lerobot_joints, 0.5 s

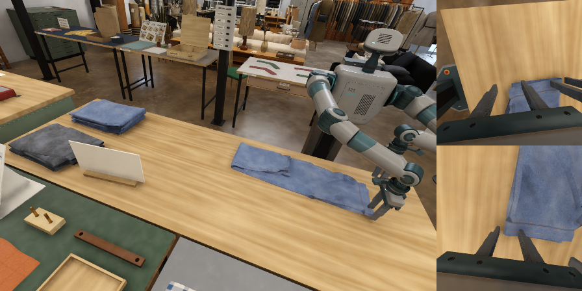R joints 87 -3 -101 59 -84 81 -26, 664 98 850, -7 0 -100, -100 4 7, 52. L joints 74 38 -79 133 -107 99 -1, 471 144 894, 14 0 -99, 99 -4 14, 66. Torso joints 682. Base. Camera 1450 -450 1617, -77 -20 -61, -31 95 8
{"right_j1.pos": 87.1, "right_j2.pos": -3.3, "right_j3.pos": -100.5, "right_j4.pos": 59.3, "right_j5.pos": -83.7, "right_j6.pos": 81.1, "right_j7.pos": -25.9, "right_grip.pos": 40, "left_j1.pos": 73.9, "left_j2.pos": 37.9, "left_j3.pos": -79.2, "left_j4.pos": 133.0, "left_j5.pos": -107.2, "left_j6.pos": 99.4, "left_j7.pos": -0.6, "left_grip.pos": 52, "t1.pos": 682.2, "forward.pos": 0.0, "left.pos": 0.0, "turn_left.pos": 0.0}

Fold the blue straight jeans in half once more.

{"right_j1.pos": 86.3, "right_j2.pos": -3.5, "right_j3.pos": -100.9, "right_j4.pos": 58.9, "right_j5.pos": -84.3, "right_j6.pos": 80.4, "right_j7.pos": -26.0, "right_grip.pos": 40, "left_j1.pos": 74.2, "left_j2.pos": 35.0, "left_j3.pos": -80.5, "left_j4.pos": 131.1, "left_j5.pos": -108.0, "left_j6.pos": 99.0, "left_j7.pos": 0.6, "left_grip.pos": 52, "t1.pos": 683.5, "forward.pos": 0.1, "left.pos": 0.0, "turn_left.pos": 0.0}
